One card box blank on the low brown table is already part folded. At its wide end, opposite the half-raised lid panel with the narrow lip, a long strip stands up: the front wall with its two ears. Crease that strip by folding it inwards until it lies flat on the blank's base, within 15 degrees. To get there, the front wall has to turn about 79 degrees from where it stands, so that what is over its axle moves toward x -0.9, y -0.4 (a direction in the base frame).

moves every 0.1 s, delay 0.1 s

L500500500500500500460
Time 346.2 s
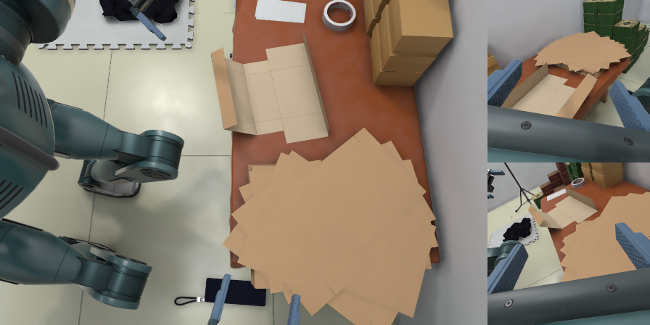C573 R503665247524526594595513472110e417663203 L465664383569515429429538440110e366651377

L506501500500499501460
L514504499501497503460
L527508498501495506460
L540511498501492509460
L547514498502490511460
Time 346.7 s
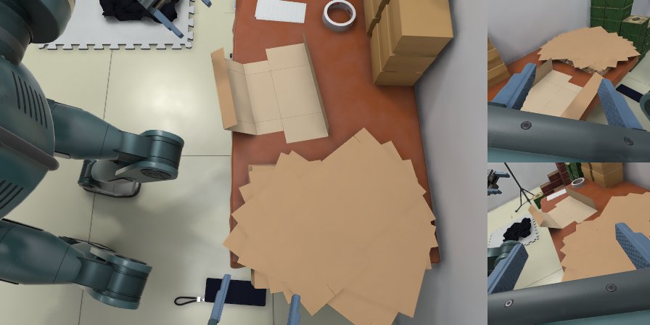C573 R503665248524526593595513472110e417663203 L476667382572522434431532435069e371653381

L550515497503489512460
L551516497503489512460
L551516497502489512460
L551517498502489512460
L551518498502489512467
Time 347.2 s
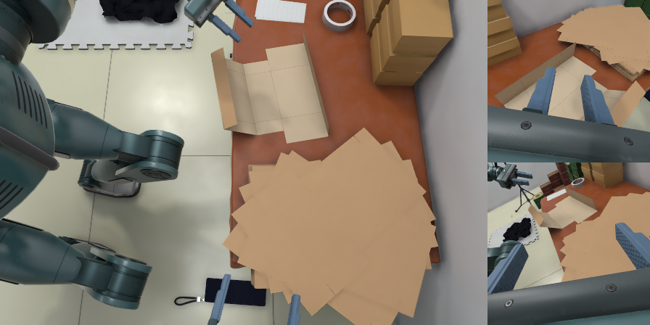C573 R503665248524526593595513472110e417663203 L504676380576542450439520424024e388656394

L550519497503489512500
L549520496503489512500
L549521496502489512500
L549523497502489512500
L547524496502489512500
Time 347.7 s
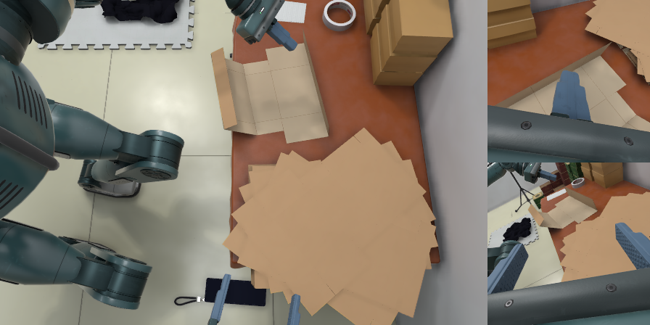C573 R503665248524526593595513472110e417663203 L531688378573560467451512414000e415659398

L545525495502489512500
L540526495502490511500
L534524495502492510500
L525520496502494508500
L515514497501495505500e521503483
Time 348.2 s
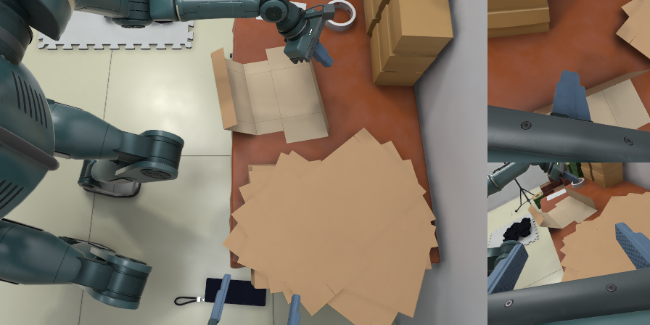C573 R503665248524526593595513472110e417663203 L550699375565573480463507407000e437662389

L507509498500497503500e510503487
hold
hold
L500501500
L498505500
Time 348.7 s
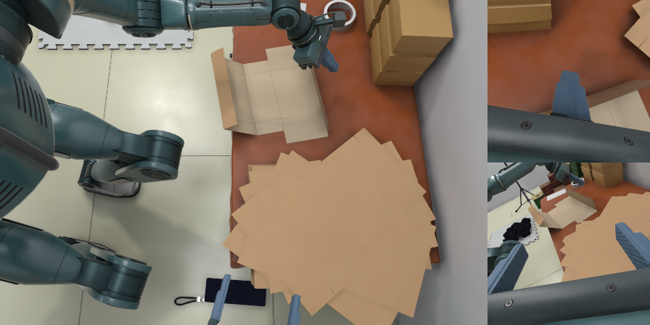C573 R503665247524526593595513472110e417663203 L553702375563576482466506406000e443663384

L494511500
L488517500
L484520499
L480520497
L478519496e478512489
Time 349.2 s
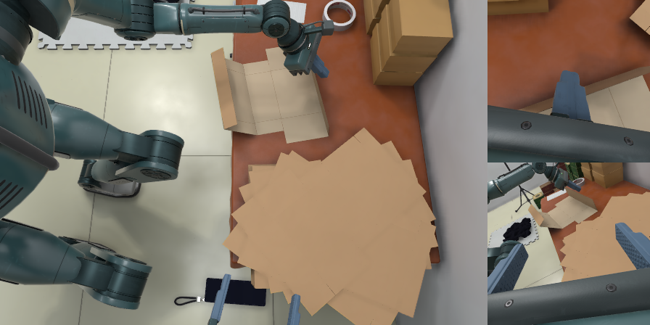C573 R503665248524526594595513472110e417663203 L547710375563575482466506406000e438665383

L479520497e480512487
L482522497e484507492
L487521498
L491519498
L495515498
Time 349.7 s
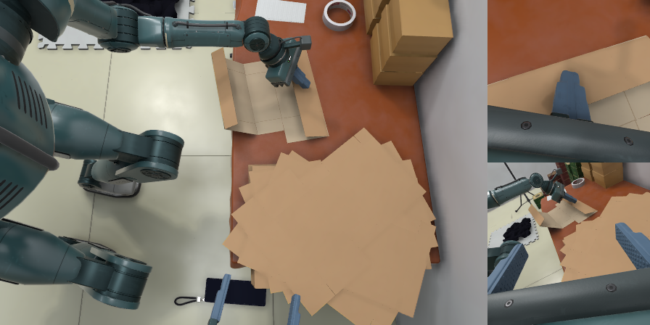C573 R503665247524526594595512472110e417663203 L538721373563575482466506406000e429669379

L497510499
hold
hold
L498496500
L497486501501500501540
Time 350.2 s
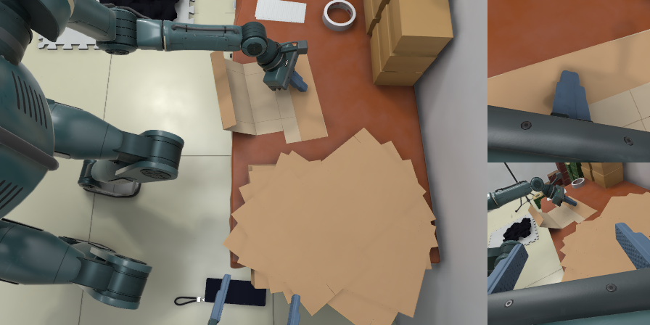C573 R503665247524526594595513472110e417663203 L537724373564575482466507406000e428670378

L496472503501500500540
L492465503500500500540
L488464504500500500540e487501500
L484464505500500500540e486504492
L481467506500500500540e485504492
